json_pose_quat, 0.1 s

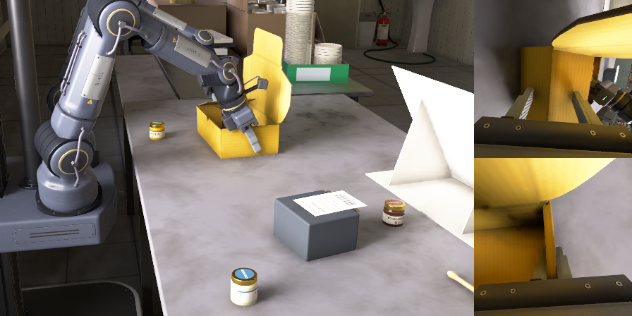R 534 -144 27, 45 4 -89, 9 -100 0, 9. L 500 80 81, 19 -73 -66, 4 -66 75, 64. Base. Camera 135 -1556 532, 23 91 -35, 97 -23 2
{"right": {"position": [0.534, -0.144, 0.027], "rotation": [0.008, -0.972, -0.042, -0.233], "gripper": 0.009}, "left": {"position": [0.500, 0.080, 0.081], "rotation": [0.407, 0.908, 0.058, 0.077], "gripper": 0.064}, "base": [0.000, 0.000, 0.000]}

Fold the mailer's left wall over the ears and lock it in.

{"right": {"position": [0.533, -0.142, 0.020], "rotation": [0.011, -0.972, -0.041, -0.232], "gripper": 0.000}, "left": {"position": [0.501, 0.066, 0.074], "rotation": [0.251, 0.964, 0.047, 0.076], "gripper": 0.065}}
